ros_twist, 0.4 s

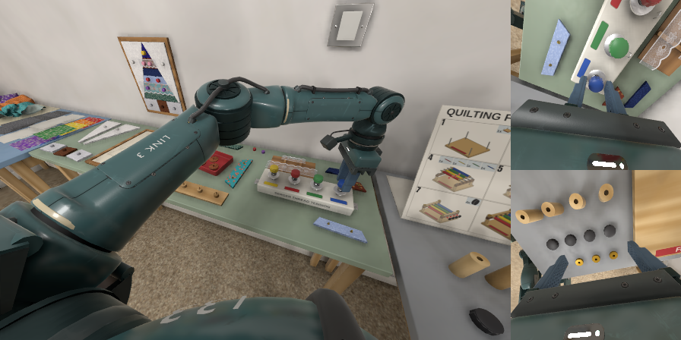R 314 -475 141, 0 0 -100, 0 -100 0, 110. L 514 -79 82, 0 0 -100, 96 27 0, 33. Base. Head 21 40. Camera 109 30 407, 72 27 -64, 35 -94 0

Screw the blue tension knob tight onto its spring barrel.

right_twist: {linear: {x: 0.000, y: 0.000, z: 0.000}, angular: {x: 0.00, y: 0.00, z: 0.00}}
right_gripper: {position: 0.110}
left_twist: {linear: {x: 0.001, y: 0.000, z: 0.001}, angular: {x: 0.00, y: 0.00, z: -1.96}}
left_gripper: {position: 0.016}
cmd_vel: {linear: {x: 0.000, y: 0.000}, angular: {z: 0.000}}
head: {pan: 0.00, tilt: 0.00}
